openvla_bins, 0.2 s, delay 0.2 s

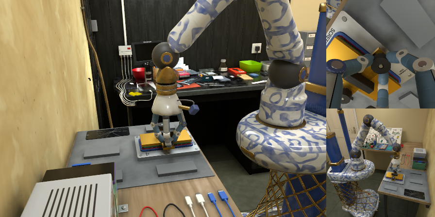R 15 94 769, 3 94 35, -91 17 -37, 24, tips 0 -20 146, 21 6 146, -13 13 146. Base. Camera 418, -3 -93 -36

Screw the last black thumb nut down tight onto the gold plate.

128 128 128 129 153 137 16 128 128 128 127 129 128 127 127 128 128 128 128
